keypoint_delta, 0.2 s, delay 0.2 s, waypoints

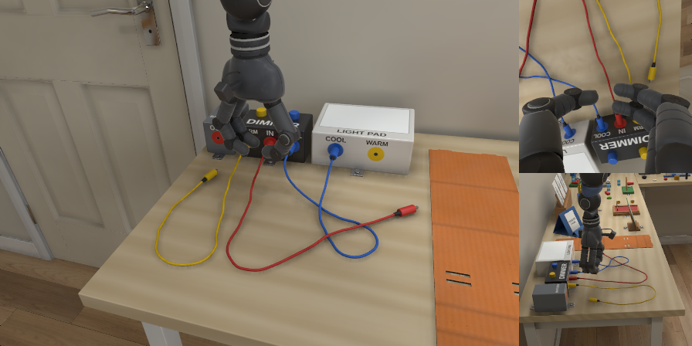R -25 356 607, 0 100 -1, -79 1 61, 22, tips 0 -23 159, 15 22 160, -15 22 160. Camera 1191, -4 55 84, 100 7 0

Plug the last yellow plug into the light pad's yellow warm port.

R412508538504500502491499499t500500500i500500500m500500500
